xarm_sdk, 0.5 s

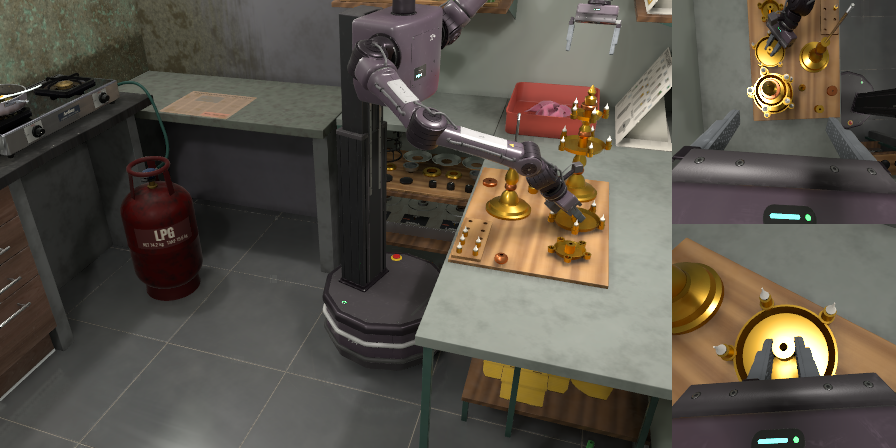R 679 -29 821, 40 54 -74, 81 -59 0, 25. L 570 206 1235, 6 -35 -93, -99 -17 0, 110. Base. Camera 1108 -1688 1763, -54 67 -51, 79 61 -4
right.set_servo_cartesian([679.3, -29.0, 820.5, 179.9, -42.0, 54.0])
right.set_gripper_position(197)
left.set_servo_cartesian([569.7, 206.4, 1235.5, 180.0, -20.9, -80.1])
left.set_gripper_position(850)
base.move(0.0, 0.0, 0.0)

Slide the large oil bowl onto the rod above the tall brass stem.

right.set_servo_cartesian([666.0, -38.3, 901.3, 180.1, -42.1, 56.9])
right.set_gripper_position(0)
left.set_servo_cartesian([569.8, 206.3, 1235.5, 180.0, -20.8, -80.1])
